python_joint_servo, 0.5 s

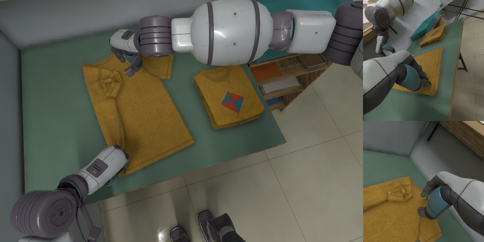R joints 68 35 -81 103 26 -58 53, 698 2 123, 14 1 -99, 90 41 13, 36, tips 21 30 153, 30 86 154, 6 86 154. L joints -10 22 -2 133 47 -71 -41, 389 147 74, 16 -10 -98, -54 83 -17, 0, tips 20 -50 153, 30 -63 155, 6 -56 152. Torso joints 554. Base. Camera 212 43 721, 34 -17 -93, -42 -91 2
right.servo_j([1.190, 0.613, -1.409, 1.799, 0.458, -1.008, 0.930])
right.gripper.move(0.036)
right.move_thumb(0.021, 0.030, 0.153)
right.move_index(0.030, 0.086, 0.154)
right.move_middle(0.006, 0.086, 0.154)
left.servo_j([-0.170, 0.386, -0.036, 2.324, 0.826, -1.231, -0.713])
left.gripper.move(0.000)
left.move_thumb(0.020, -0.050, 0.153)
left.move_index(0.030, -0.063, 0.155)
left.move_middle(0.006, -0.056, 0.152)
torso.move(0.554)
base.move(0.000, 0.000, 0.000)

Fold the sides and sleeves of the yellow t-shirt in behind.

left.servo_j([-0.214, 0.471, 0.019, 2.321, 1.014, -1.148, -0.895])
left.move_thumb(0.024, -0.077, 0.142)
left.move_index(0.028, -0.043, 0.147)
left.move_middle(0.007, -0.051, 0.150)
